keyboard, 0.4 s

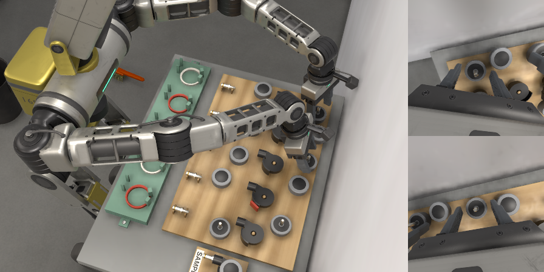R 275 1123 632, 38 91 -13, -32 0 -95, 65. L 323 1124 788, 15 98 -15, -69 0 -73, 65. Base. Camera 1174, 0 85 53, 100 0 0

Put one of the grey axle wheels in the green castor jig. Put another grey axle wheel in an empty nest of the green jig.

R> f13 L> a1 f13
